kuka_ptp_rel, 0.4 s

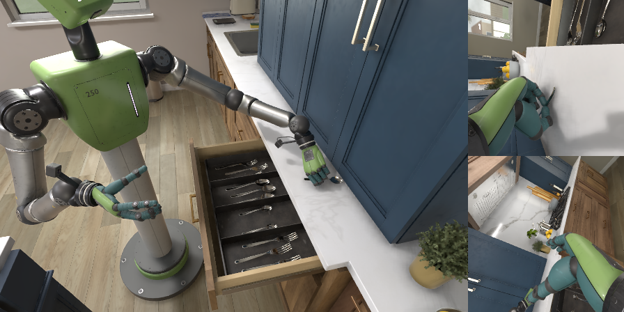R joints -4 21 -5 140 35 -37 96, 462 -112 401, 39 90 17, 92 -38 -11, 96, tips 15 -12 123, 21 106 124, 4 106 125, -13 107 122, -28 104 102. L joints 39 44 -28 71 69 -48 -74, 700 411 169, 53 29 -79, -50 87 -1, 0, tips 17 -39 104, 19 -55 106, 7 -43 72, -10 -40 65, -21 -39 58. Camera 900 -269 866, -51 54 -67, 74 68 -1

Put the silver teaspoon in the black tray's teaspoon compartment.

R: PTP_REL {A1 -0.08, A2 0.07, A3 0.08, A4 0.05, A5 0.07, A6 0.06, A7 0.01}
L: PTP_REL {A1 0.60, A2 0.99, A3 0.07, A4 2.15, A5 -0.70, A6 -1.59, A7 2.22}
L: GRIP(0.3)
L: SET_thumb({thumb_x 0.5, thumb_y -4.6, thumb_z -2.6})
L: SET_index({index_x 1.0, index_y 3.7, index_z -3.6})
L: SET_middle({middle_x 0.1, middle_y 0.0, middle_z -2.7})
L: SET_ring({ring_x 0.1, ring_y 0.0, ring_z -3.1})
L: SET_little({little_x 0.3, little_y 0.0, little_z -1.9})
